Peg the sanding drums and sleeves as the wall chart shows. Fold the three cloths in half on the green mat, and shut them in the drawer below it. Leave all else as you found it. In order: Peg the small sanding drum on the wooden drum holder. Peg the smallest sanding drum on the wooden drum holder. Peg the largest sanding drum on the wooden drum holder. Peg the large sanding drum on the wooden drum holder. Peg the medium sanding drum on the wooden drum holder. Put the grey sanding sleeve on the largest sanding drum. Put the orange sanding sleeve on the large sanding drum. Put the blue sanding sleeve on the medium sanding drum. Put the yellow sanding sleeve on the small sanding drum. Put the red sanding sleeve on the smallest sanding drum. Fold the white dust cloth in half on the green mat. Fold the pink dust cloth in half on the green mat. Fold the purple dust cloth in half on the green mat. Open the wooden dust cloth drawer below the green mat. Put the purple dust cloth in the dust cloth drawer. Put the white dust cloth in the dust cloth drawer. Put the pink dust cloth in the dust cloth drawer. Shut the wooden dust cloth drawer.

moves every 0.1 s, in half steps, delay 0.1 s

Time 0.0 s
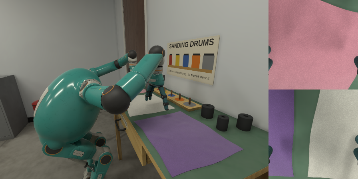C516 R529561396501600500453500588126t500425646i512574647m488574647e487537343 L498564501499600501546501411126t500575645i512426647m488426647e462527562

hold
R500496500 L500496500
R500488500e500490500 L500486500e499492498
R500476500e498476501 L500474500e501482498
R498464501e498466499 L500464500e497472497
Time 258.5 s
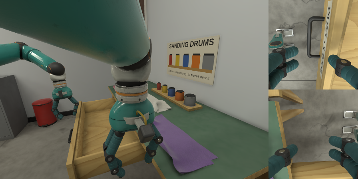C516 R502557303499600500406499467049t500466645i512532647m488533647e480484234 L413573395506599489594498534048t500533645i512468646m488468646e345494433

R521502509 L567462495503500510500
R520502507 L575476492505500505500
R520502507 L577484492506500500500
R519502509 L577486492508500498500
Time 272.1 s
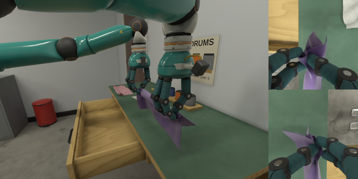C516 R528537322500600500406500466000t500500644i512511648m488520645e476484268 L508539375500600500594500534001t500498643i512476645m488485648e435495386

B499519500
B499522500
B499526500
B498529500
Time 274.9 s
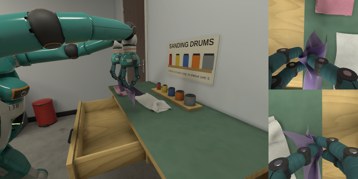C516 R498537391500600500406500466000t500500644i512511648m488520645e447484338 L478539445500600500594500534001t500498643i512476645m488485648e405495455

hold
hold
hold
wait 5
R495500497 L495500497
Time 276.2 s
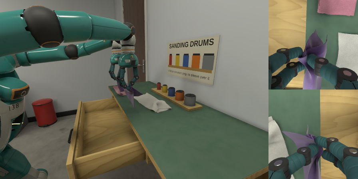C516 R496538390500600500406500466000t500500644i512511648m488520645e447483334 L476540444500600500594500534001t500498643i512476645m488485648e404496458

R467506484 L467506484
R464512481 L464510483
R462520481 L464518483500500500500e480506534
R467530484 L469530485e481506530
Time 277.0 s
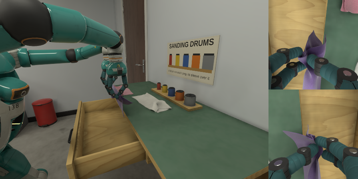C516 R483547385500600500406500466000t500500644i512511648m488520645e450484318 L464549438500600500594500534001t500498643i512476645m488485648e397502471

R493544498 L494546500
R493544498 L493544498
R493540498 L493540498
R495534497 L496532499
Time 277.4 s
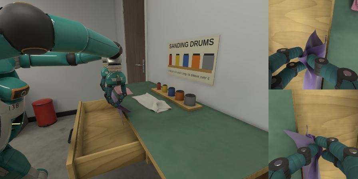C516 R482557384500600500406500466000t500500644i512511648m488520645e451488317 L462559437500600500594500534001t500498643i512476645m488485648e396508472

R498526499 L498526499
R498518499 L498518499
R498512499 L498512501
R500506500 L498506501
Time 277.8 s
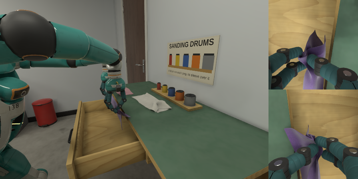C516 R481563384500600500406500466000t500500644i512511648m488520645e451491317 L461565437500600500594500534001t500498643i512476645m488485648e395511473

R500502500 L500502500
hold
hold
L500500500
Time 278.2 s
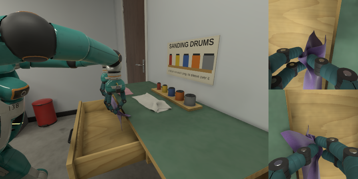C516 R481564384500600500406500466000t500500644i512511648m488520645e451492317 L461566437500600500594500534001t500498643i512476645m488485648e395511473

hold
hold
hold
R500500500
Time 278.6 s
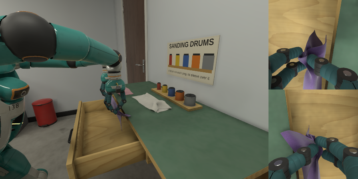C516 R481564384500600500406500466000t500500644i512511648m488520645e451492317 L461566437500600500594500534001t500498643i512476645m488485648e395511473

R500504500 L500504500
R500508500 L500508500
R501514502 L502512501
R502516501 L502516501
R502522501 L502524501
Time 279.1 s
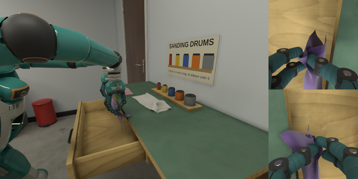C516 R481565384500600500406500466000t500500644i512511648m488520645e451493317 L461567437500600500594500534001t500498643i512476645m488485648e395512472

R502528499 L502528501
R498532499 L498532501
R493532498 L493532498
R486530495 L486528493502500499500
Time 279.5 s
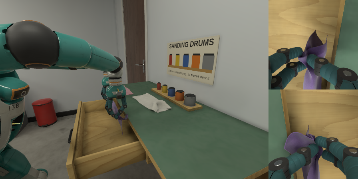C516 R481571384500600500406500466000t500500644i512511648m488520645e452496318 L461573437500600499594500534001t500498643i512476645m488485648e395515472

R479526491 L480524493
R477522490 L475522492500500500500
R472520489 L473520491499500502500
R470518489499500502500 L472520489499500504500
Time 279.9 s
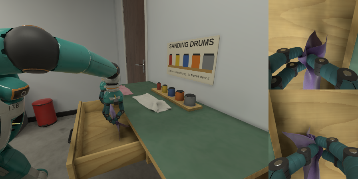C516 R477577382500600500406500466000t500500644i512511648m488520645e452498316 L457579436500600500594500534001t500498643i512476645m488485648e392518474

R472516489499500504500 L473520491499500504500
R472516489499500504500 L473518491499500504500
R472518489497500505500 L471518491497500505500
R473520491497500505500 L470518489497500505500
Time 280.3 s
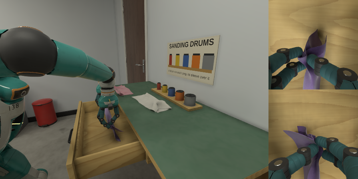C516 R471581380498600500406498466000t500500644i512511648m488520645e452499313 L451583433498600499594503534001t500498643i512476645m488485648e390521476

R473520491497500505500 L475518490499500504500
R475520490498500507500e501502496 L475522490499500504500
R475522490 L475522490497500505500
R475522490499500504500 L475522492498500507500
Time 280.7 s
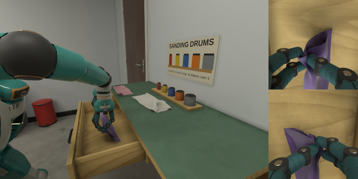C516 R465585378494600498406493466000t500500644i512511648m488520645e452500312 L445587431494600498594506534001t500498643i512476645m488485648e388524477

R475522490498500507500 L477522492498500507500
R477524492498500507500 L477526490498500507500
R479524491498500507500 L477526492497500505500
R479526491497500505500 L478526494497500505500
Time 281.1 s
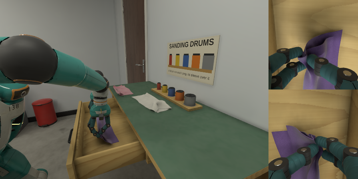C516 R459590376490599496407489466000t500500644i512511648m488520645e452503311 L440592429490599496593511534001t500498643i512476645m488485648e387527477

R478528494497500505500 L480528493497500505500
R482526494499500504500 L484526494499500504500
R486524495499500504500 L486526495499500504500
R488522495 L488522495
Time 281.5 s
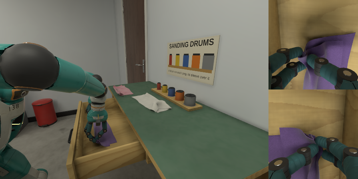C516 R455596374486599495407485466000t500500644i512511648m488520645e452506311 L435598428486599495593515534001t500498643i512476645m488485648e385530477

R491518496499500502500 L491518496499500502500
R493512498 L495512497
R495508497 L496508499
R498504499 L498504501
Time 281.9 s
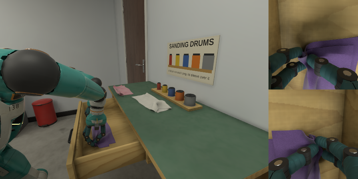C516 R453600374484599494407483466000t500500644i512511648m488520645e452509312 L433602427484599494593517534001t500498643i512476645m488485648e384532477

hold
hold
R500504500t500514493 L500502500m500519493
R502508499t500505496i500488494m500497499 Lt500497497i500505499m500513495
R502508499t500489500i500502497m500500501 Lt500513501i500503500m500501497
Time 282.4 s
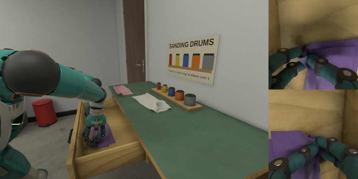C516 R453600374484599494407483466000t500500644i512511648m488520645e452509312 L433602427484599494593517534001t500498643i512476645m488485648e384533477

R502506501t500480501i500511498m500502502 L502502501t500520502i500501501m500493498
Rt500476502i500513499m500503502 Lt500524502m500490499
R504500501t500478502m500502501 Lt500521501
Rt500481502i500505500 Lt500518501
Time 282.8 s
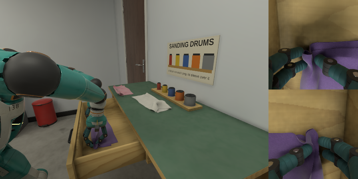C516 R453601374484599494407483466016t500487643i512518646m488522647e451510312 L433602427484599494593517534018t500513644i512477646m488481646e384533477

R504502501t500484502 L502502501t500514501m500499500
R507504502t500487502 L502502501501500502500t500511502
R507504502t500489502 Lt500501501i500502500m500502500
R504504501 Lt500492499i500506498m500507498
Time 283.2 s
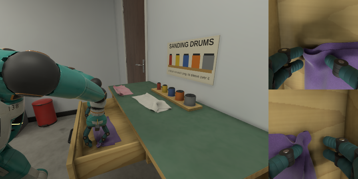C516 R454601374484599494407483466032t500474644i512523646m488523647e452510312 L433602427484599494593517534034t500528644i512477646m488477647e385532477

Rt500492502 Lt500500501i500500501m500499500
Rt500494503 Lt500500501i500501500m500501500
R502504499 Lt500496499i500505499m500505499
Rt500495503 L500502500t500491498i500510497m500510498
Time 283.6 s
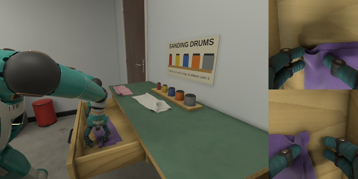C516 R454600374485599494407483466033t500472644i512523646m488523647e452510312 L433602427484599494593517534028t500524644i512479646m488479646e385532476

Rt500496503 Lt500493498i500507498m500507498
Lt500498500i500503500m500503500
Rt500496502 Lt500501501
Lt500503502i500499501m500499501
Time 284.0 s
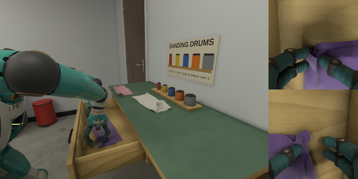C516 R454600374485599494407484466032t500474646i512523646m488523647e452509312 L433602427484598494593517534014t500517643i512486645m488487645e385533476

R499504498t500494501i500502500m500502500 L502496501i500498501m500498501
R499498498 L502490501t500504501i500495501m500495501
R500488500 L502482501t500506501i500491501m500491501
R502478501t500496500 L502476499t500506501i500491501m500490501
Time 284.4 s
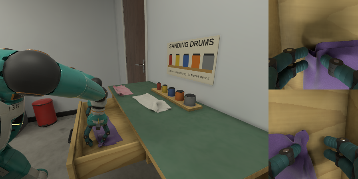C516 R454599374484599494407483466036t500471647i512525646m488524647e452509312 L433601427484598494593517534020t500521644i512483646m488484646e385532477

R502468501t500501499 L502470499
R504460501t500504499 L502462501
R507450504502500499500t500505499 L507452502499500498500
R510442506501500498500 L510446506501500498500i500499500
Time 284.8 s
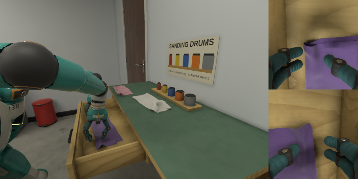C516 R455592374484599494407483466037t500471646i512525646m488525647e452506311 L434593427484599494593517534033t500525645i512476646m488475647e385529478

R515438508502500493500 L515442508503500495500
R517438510502500493500 L519442509505500495500
R520440511502500493500 L522444511504500493500
R523440510502500493500 L522444513504500493500
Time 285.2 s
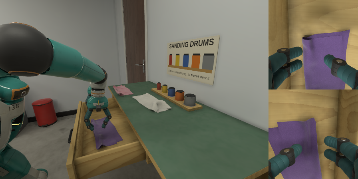C516 R458578376489599496407488466034t500473646i512525646m488525647e452498309 L438581429488599497593512534033t500526645i512475647m488475647e387522479

R519454509502500493500 L517456510
Re497482503 L509480504
R502498501 L502498501
hold
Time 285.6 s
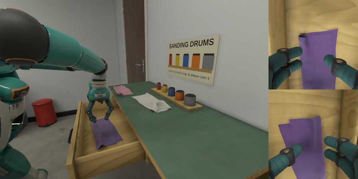C516 R462571378493600497406492466034t500473646i512525646m488525647e451493309 L441573431491600498594509534034t500526645i512475647m488475647e388517479

L498504501500500500500
hold
hold
R504496501t500492500i500508500m500508500 L504496501t500509500i500492500m500492500
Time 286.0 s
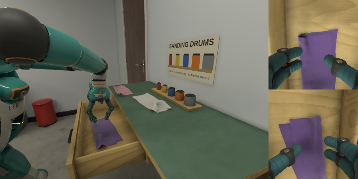C516 R462571378493600497406492466034t500473646i512525646m488525647e451492309 L441574431491600498594509534034t500526645i512475647m488475647e388517479

R509490504 L511492503
R517482508 L518484506501500498500t500507500
R525478510499500498500 L523478508
R535472513501500498500 L533470514
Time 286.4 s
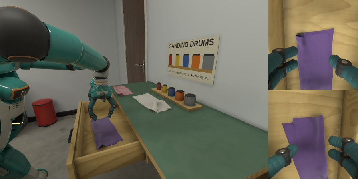C516 R464568379493600498406492466049t500466646i512532647m488532647e451492310 L444571432492600499594508534049t500534645i512468647m488468647e389516479

R544466517501500498500 L540464516501500498500
R551468520 L544464517
R553472521499500498500 L546470519
R557480520 L551476520501500498500
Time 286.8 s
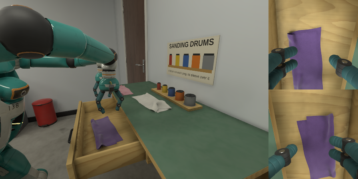C516 R474561383494600498406494466050t500466646i512533647m488533647e451490315 L453564436493600499594507534050t500534645i512467647m488467647e392511476

R558486522501500498500 L553480519
R558492522 L555488519
R560496521 L557492520
R561496521 L557494520
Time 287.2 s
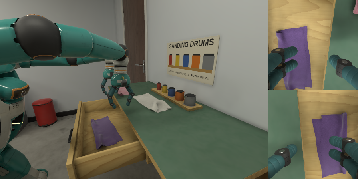C516 R487558387495600499406494466050t500466646i512533647m488533647e451491324 L464560440493600500594506534050t500534645i512467647m488467647e398507469

R560496521 L555496519
R551496520 L548496516
R541498514 L537498513
R530498511 L525498510
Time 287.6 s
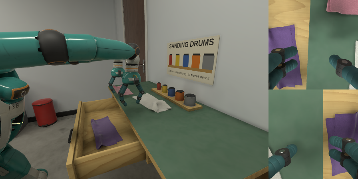C516 R499557391494600499406494466050t500466646i512533647m488533647e447495340 L476559444493600500594506534050t500534645i512467647m488467647e405504457

R518498506 L517500508
hold
hold
hold
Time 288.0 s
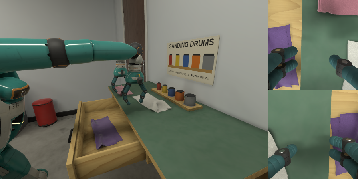C516 R502557392495600499406495466050t500466646i512533647m488533647e441499354 L478559445494600500594506534050t500534645i512467647m488467647e407502450

hold
B501500500
B508500500
L502500499 B521499500
B536499501
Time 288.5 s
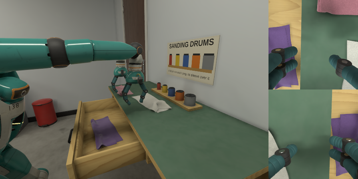C516 R502557392496600499406495466050t500466646i512533647m488533647e442499354 L479559445494600501594505534050t500534645i512467647m488467647e408502451

B548499501
B556499501
B559499500
B557498500
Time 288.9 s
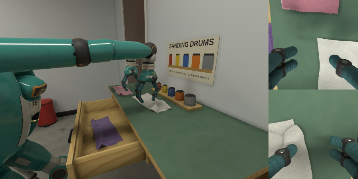C516 R521557399495600498406495466050t500466646i512533647m488533647e460499361 L498559452494600500594505535050t500534645i512467647m488467647e427502457

B552498501
B543499501
B530500500
B515500500
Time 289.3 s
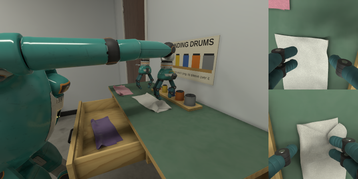C516 R543558407495600498406495466050t500466646i512533647m488533647e482499368 L520559459494600500594506535050t500534645i512467647m488467647e448502464

hold
hold
hold
hold
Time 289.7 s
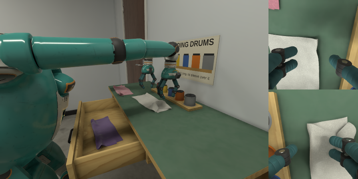C516 R546557408495600499406495466050t500466646i512533647m488533647e485499370 L523559460494600500594505535050t500534645i512467647m488467647e452502465

hold
hold
hold
hold
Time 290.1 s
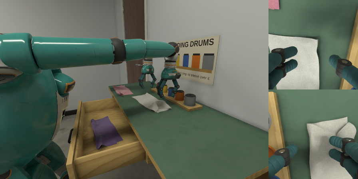C516 R546557408495600498406495466050t500466646i512533647m488533647e485499370 L523559460494600500594506535050t500534645i512467647m488467647e452502465

hold
hold
R500506500 L500506500
R500514500e502506493 L499514498
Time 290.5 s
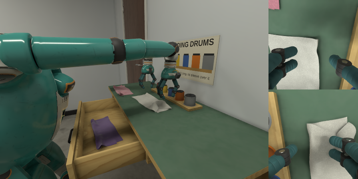C516 R546557408495600498406495466050t500466646i512533647m488533647e485499370 L523559460494600500594505535050t500534645i512467647m488467647e452502465

R500524500e506510490 L501524498
R502528499e502512493 L501530498
R502530501501500498500e499516498 L501530496
R501532502e496518501 L501532496499502498500
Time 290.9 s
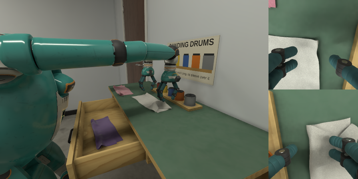C516 R546562408495600498406495466050t500466646i512533647m488533647e486501369 L523564460494600500594506535050t500534645i512467647m488467647e452505465

R500530500e494518508 L501528496
R499526498e493518512 L499528498
R500516500500502500500e499510502 L502516499
R498510501e504502493 L500510500
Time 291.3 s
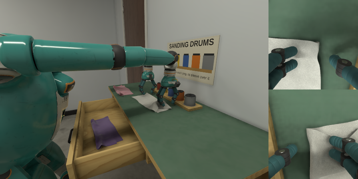C516 R547568408496600499406496466050t500466646i512533647m488533647e485505370 L523570459495600500594505534050t500534645i512467647m488467647e452508464

R499510498e506502490 L498510501
R500508500e505502495 L500508500
R500510500e499506502 L500510500
R500508500e493508512 L500508500
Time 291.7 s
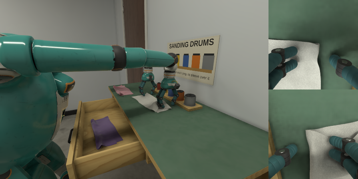C516 R546570408496600499406496466050t500466646i512533647m488533647e486506368 L523572459495600500594505534050t500534645i512467647m488467647e452509464

L500506500
hold
hold
Rt500505500i500496500m500495500e509498487 L498504499t500497501i500504500m500504500
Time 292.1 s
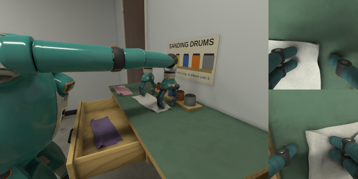C516 R546571408497600499406496466050t500466646i512533647m488533647e485506370 L523572459495600500594504534050t500534645i512467647m488467647e452509463

R496504499i500495500 L495504497t500496500i500505500m500505500
R493504498t500505500i500495500m500494500 L493504498i500505500m500505500
R491504496t500506500i500495500m500494500 L491506496501500502500t500495500i500505500m500505500
R491504496i500495500m500494500 L491504496t500495500i500505500m500505500
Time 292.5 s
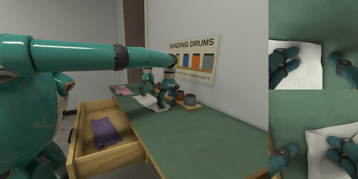C516 R546571408497600499406497466045t500467646i512529647m488528647e488504364 L523572459496600500594504534046t500534646i512470647m488471647e451510466

R491504496t500506500i500495500m500494500 L491504498t500495500i500505500m500505500
R491504496t500506499i500495500m500494499 L491504498t500494500i500505500m500505500
R491504496t500506499i500495500m500494499 L491504496i500505500m500505500
R491504496t500506499i500495500m500494500 L491504498t500494500i500505500m500505500
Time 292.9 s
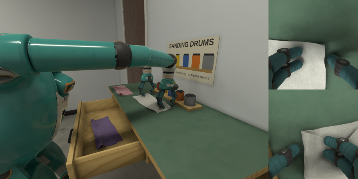C516 R545571407497600499406497466036t500470646i512524647m488522647e490503359 L521572458496600501594504534038t500531646i512476647m488476647e450510468

R493504496t500505500i500495500 L491506498t500494500i500505500m500505500
R493504496t500505500i500495500m500496500 L491506498t500494499i500505500m500505500
R493504496t500505500i500496500m500495500 L491506496t500493499i500505500m500505500
R493504496t500505500i500495500m500495500 L491506496i500505500m500505500
